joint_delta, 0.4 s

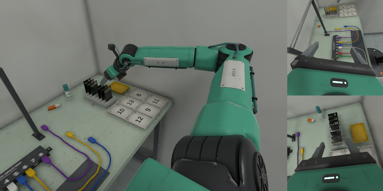R joints -33 95 30 104 -103 45 24, 611 -565 175, 67 0 -74, -1 -100 -1, 74. L joints 68 35 -42 99 101 -79 135, 614 82 314, 9 -80 -60, -96 9 -26, 110. Torso joints 594. Camera 101 -76 580, 42 -68 -59, -85 -53 0

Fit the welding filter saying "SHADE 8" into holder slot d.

R399572503447515394520491
